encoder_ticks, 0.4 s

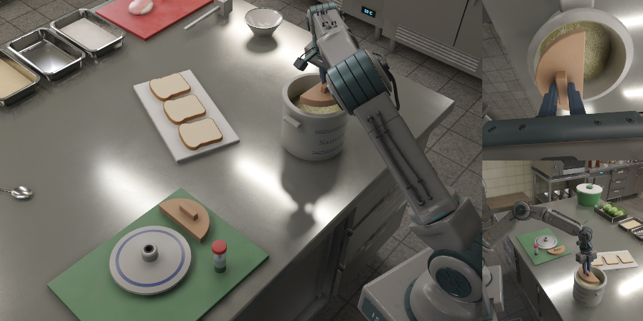R joints 75 48 -47 75 23 62 50, -110 -608 230, -25 -5 -97, 21 -98 -1, 16. Torso joints 592. Base. Camera 727 280 1159, -38 -59 -71, -85 53 0
2898,2595,1515,2899,2307,2751,2615,16,592,0,0,2048

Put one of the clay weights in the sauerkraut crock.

2901,2631,1537,2947,2330,2674,2611,0,592,0,0,2048
